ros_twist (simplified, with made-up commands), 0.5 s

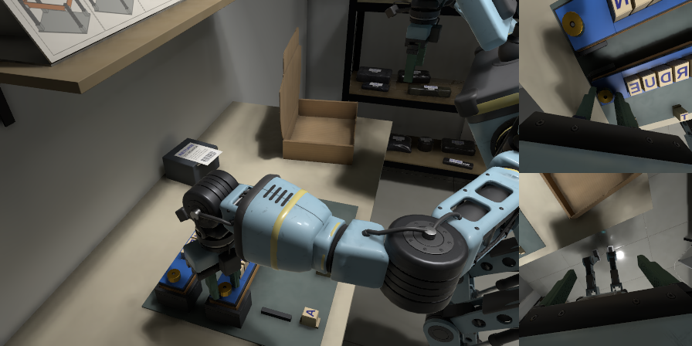R 348 -111 276, 0 0 -100, 0 -100 0, 110. L 499 588 87, 1 0 -100, -43 -90 0, 33. Base. Camera 174 972 694, 43 -69 -58, -87 -49 -4

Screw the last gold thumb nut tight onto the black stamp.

right_twist: {linear: {x: 0.000, y: 0.000, z: 0.000}, angular: {x: 0.00, y: 0.00, z: 0.00}}
right_gripper: {position: 0.110}
left_twist: {linear: {x: 0.000, y: 0.001, z: -0.001}, angular: {x: 0.00, y: 0.00, z: 0.11}}
left_gripper: {position: 0.012}
cmd_vel: {linear: {x: 0.000, y: 0.000}, angular: {z: 0.000}}
